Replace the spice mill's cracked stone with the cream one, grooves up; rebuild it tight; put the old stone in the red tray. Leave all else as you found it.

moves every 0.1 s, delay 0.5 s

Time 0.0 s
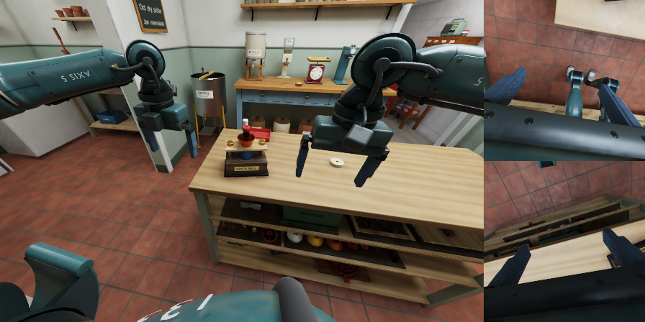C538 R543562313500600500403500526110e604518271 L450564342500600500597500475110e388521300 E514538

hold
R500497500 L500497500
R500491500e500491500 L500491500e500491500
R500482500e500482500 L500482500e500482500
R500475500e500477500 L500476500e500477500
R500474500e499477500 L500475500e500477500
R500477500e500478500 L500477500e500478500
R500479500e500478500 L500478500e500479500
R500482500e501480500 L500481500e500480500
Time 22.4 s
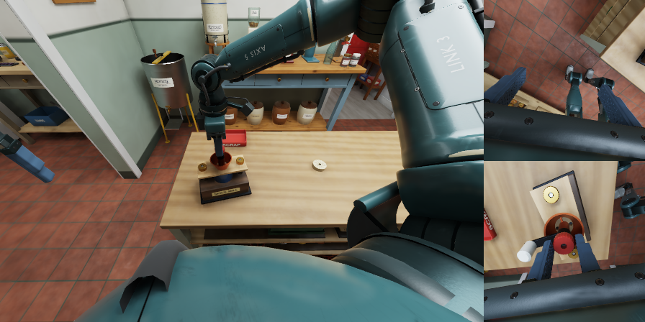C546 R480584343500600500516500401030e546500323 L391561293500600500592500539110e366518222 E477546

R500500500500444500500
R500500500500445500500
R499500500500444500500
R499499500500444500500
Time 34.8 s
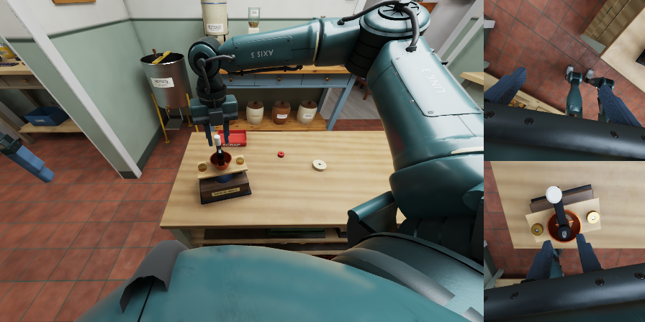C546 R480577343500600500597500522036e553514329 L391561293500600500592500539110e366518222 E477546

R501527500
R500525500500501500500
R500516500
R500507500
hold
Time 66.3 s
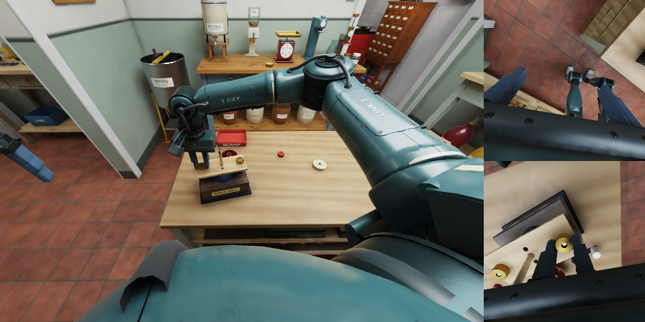C546 R464599340500600500400500493024e537531333 L390561293500600500592500539110e366518222 E477546

R500500500500467500500
hold
R500500500500498500500
hold
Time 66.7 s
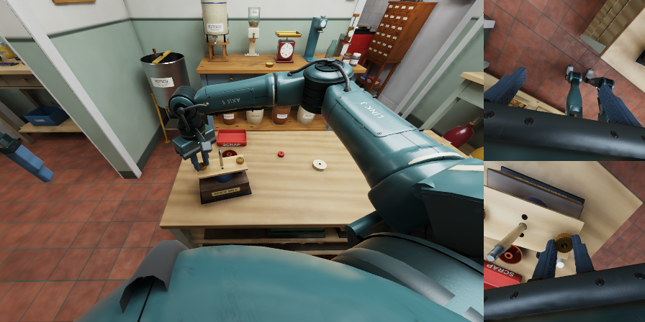C546 R464599340500600500439500421024e538533333 L391561293500600500592500539110e366518222 E477546

R500500500500504500512
R500500500500523500500
R500500500500544500500
R500500500500554500500
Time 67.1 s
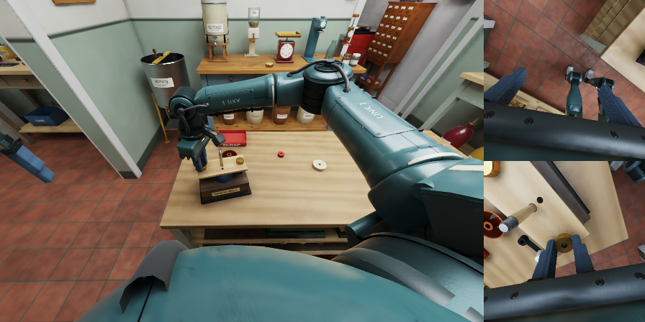C546 R464600340500600500474500403024e538533333 L391561293500600500592500539110e366519222 E477546

R500500500500555500500
R500500500500556500500
R500500500500557500500e500494499
R500500500500556500500
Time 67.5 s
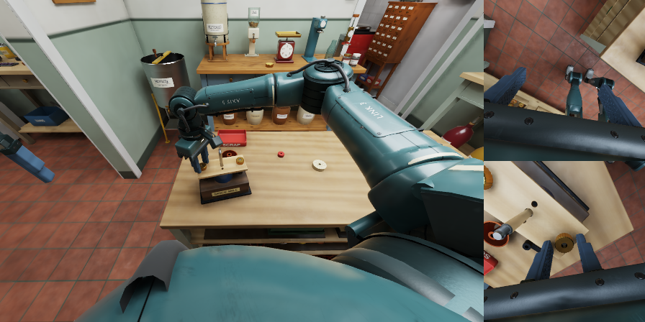C546 R464600340500600500452500412036e538533333 L391561293500600500592500539110e366519222 E477546

R500499500500557500500
R500499500500556501500
R500500500500557501500
R500500500500555500500
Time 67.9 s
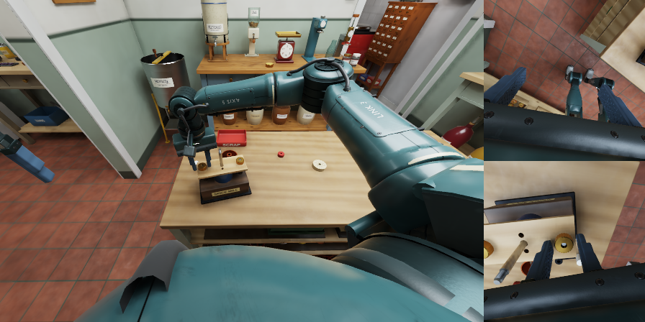C546 R464599340500600500403500475036e538533333 L390561293500600500592500539110e366518222 E477546

R500500500499556500500
R500500500499556500500e499493499
R501500501500556500500
R500500500500557500500
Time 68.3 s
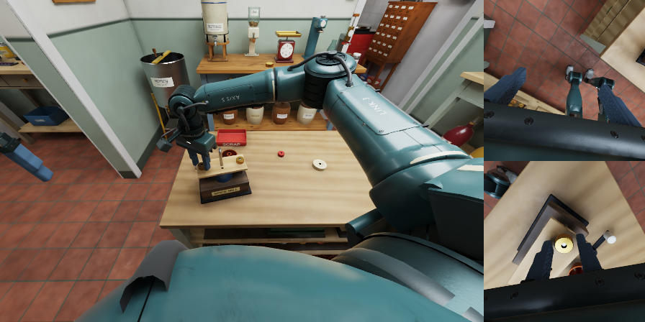C546 R464599340500600500412500547036e538530333 L391560293500600500592500539110e366518222 E477546

R500501499500549500464
R499500500500510500500
R500499500500468500500
R500500500500447500500
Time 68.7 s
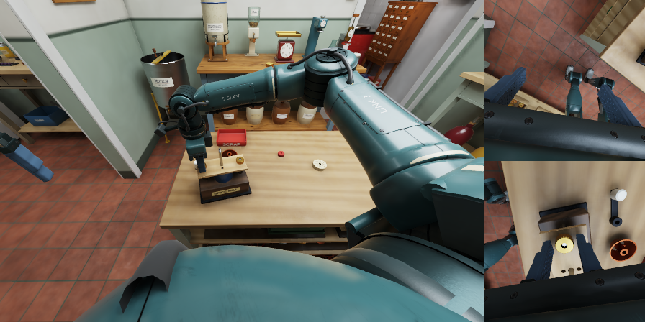C546 R464599340500600500485500599036e537529332 L391561293500600500592500539110e366518222 E477546

R500500500500443500500
R500500500500444500500
R500500500500444500500e501500500
R500500500500444500500
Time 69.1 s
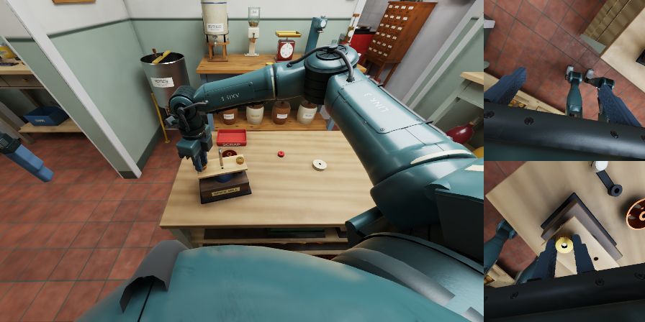C546 R464599340500600500530500595025e537527332 L391561293500600500592500539110e366518222 E477546

R500500500501444500500
R500500500500444500500
R500500500500444500500
R500500500500444501500
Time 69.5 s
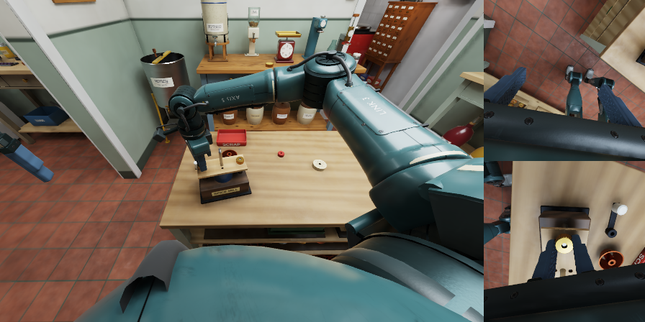C546 R464599340500600500443500582024e537530333 L391561293500600500592500539110e366518222 E477546

R500500500500444500500
R500500500501444500500e500499500
R499500500501443500500
R500499500500443500500
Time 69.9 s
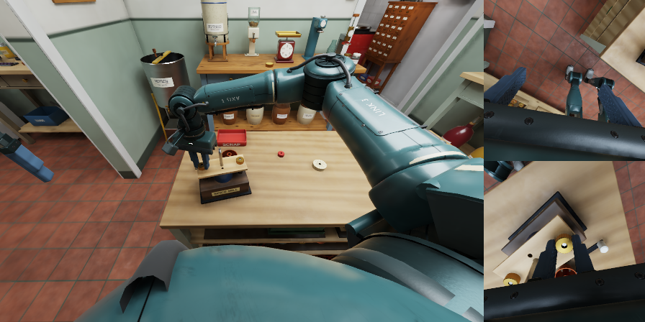C546 R464599340500600500401500513024e537531333 L391561293500600500592500539110e366518222 E477546

R500499500500448500500
R500498500500467500500
R499496500500488500500
R499496500500498500500
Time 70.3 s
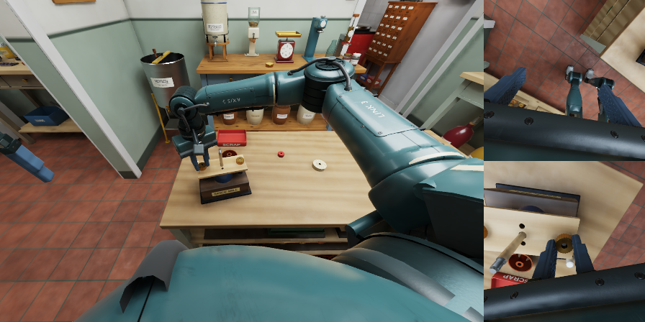C546 R464599340500600500423500436024e538533333 L391561293500600500592500539110e366519222 E477546

hold
hold
R500500500
R500499500
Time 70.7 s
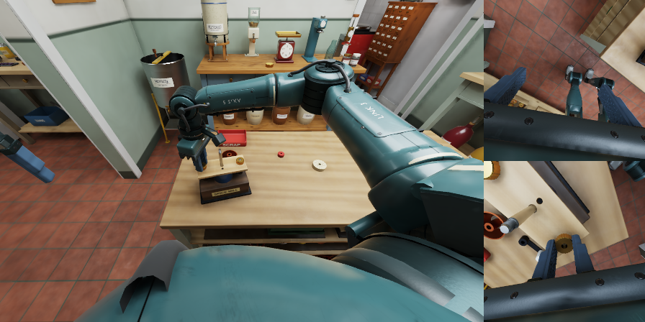C546 R464599340500600500472500404024e538534333 L391561293500600500592500539110e366519222 E477546

R500495500
R501490501500503500500
R505485506500520500500
R511485512500538500500
R517490521500548500500
R522498527500551500500e519494500
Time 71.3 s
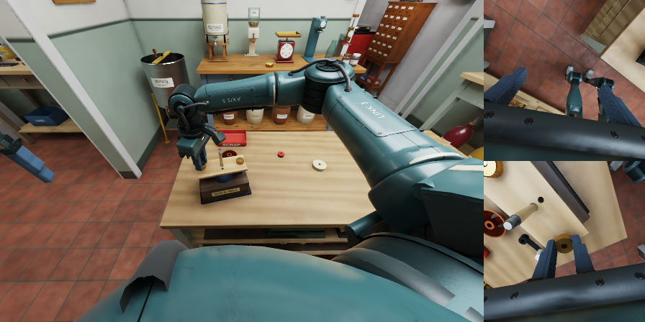C546 R464598340500600500474500403024e538533333 L390561293500600500592500539110e366519222 E477546

R527506531499552500500
R528510532500551500500
R530513534500552500500
R530513535500552500500
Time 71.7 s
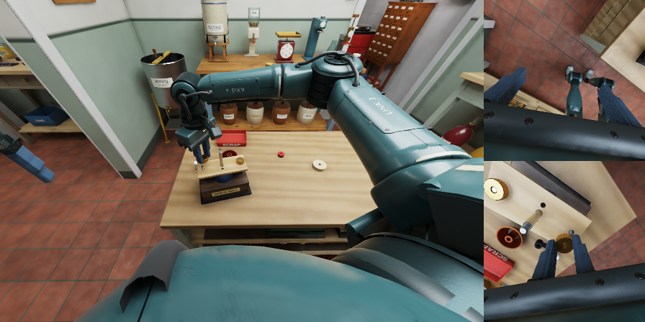C546 R467592343500600500440500420024e541531333 L391561293500600500592500539110e366519222 E477546

R530513535500552500500
R530514535500552500500
R529514534500552500500e507504500
R527515532500551500500
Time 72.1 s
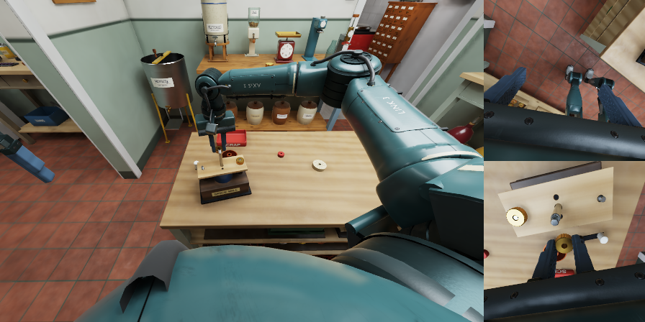C546 R479595356500600500401500484024e549530333 L391561293500600500592500539110e366519222 E477546

R524518529501551500500
R521524524500551500500
R517528520500552500500
R513532516500552500500
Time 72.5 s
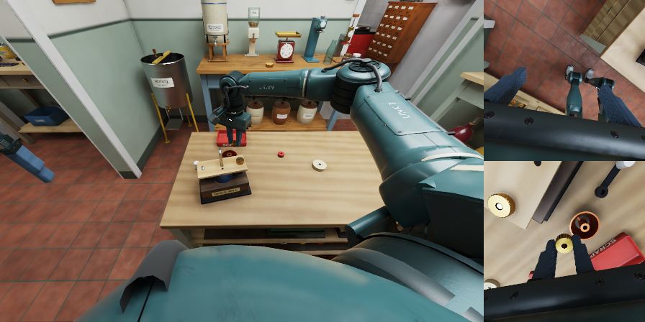C546 R492601371500600500419500558024e555534333 L391561293500600500592500539110e366519222 E477546

R509537511500552500500
R506539507500550500500
R503534504500541500500
R501527501500530500500
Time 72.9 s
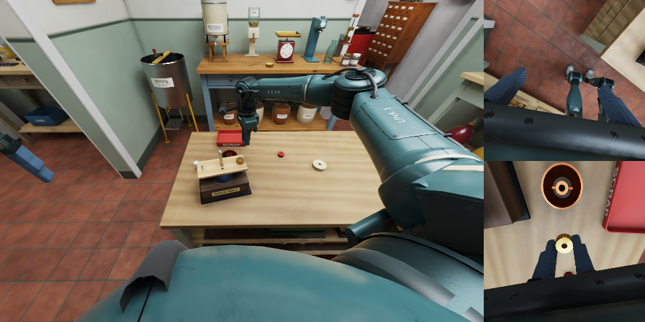C546 R502610383500600500482500598024e556537333 L390561293500600500592500539110e366518222 E477546

R500518500501517500500
R500510500
R500504500
hold
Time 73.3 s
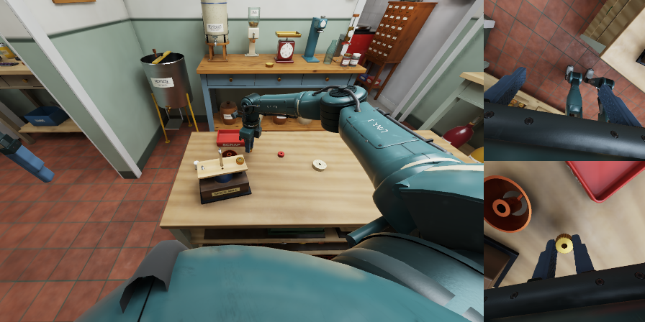C546 R506625387500600499553501585024e553545333 L391561293500600500592500539110e366518222 E477546

hold
R500502500499500500514
hold
hold
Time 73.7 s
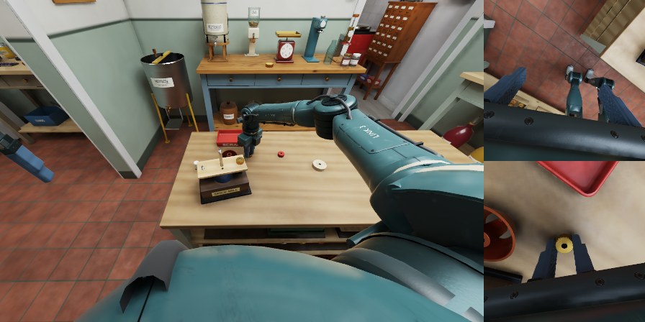C546 R506632387500600500570500572024e550550333 L391561293500600500592500539110e366518222 E477546

hold
R500499500
hold
hold
R500492500
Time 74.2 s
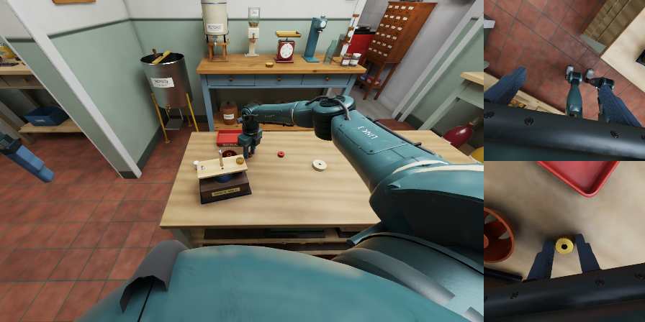C546 R506633387500600500570501571038e550551333 L391561293500600500592500539110e366518222 E477546

R500484498500504500500
R498474491500518500500
R495468481500534500500e518474501
R493463474500543500500e520469500
R493464469499546500500e517469498
